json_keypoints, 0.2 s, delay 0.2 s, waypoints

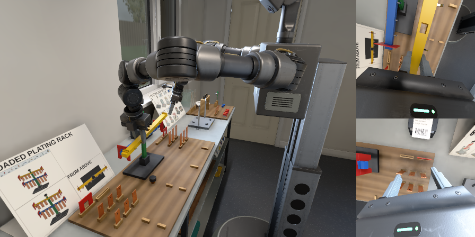R 616 -178 227, 30 6 -95, 28 -96 2, 76. L 567 331 268, -1 -25 -97, -100 7 -1, 22. Base. Camera 195 1021 654, 28 -89 -36, -95 -30 1
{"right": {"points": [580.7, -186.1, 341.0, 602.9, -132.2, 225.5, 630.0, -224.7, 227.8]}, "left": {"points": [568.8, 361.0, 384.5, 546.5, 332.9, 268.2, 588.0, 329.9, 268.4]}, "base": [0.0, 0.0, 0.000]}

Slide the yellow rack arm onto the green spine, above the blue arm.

{"right": {"points": [581.0, -187.2, 341.3, 602.8, -132.8, 226.1, 630.7, -225.1, 228.1]}, "left": {"points": [627.9, 305.3, 454.8, 616.2, 277.2, 338.2, 636.5, 275.7, 338.3]}, "base": [-0.2, 0.0, 0.000]}
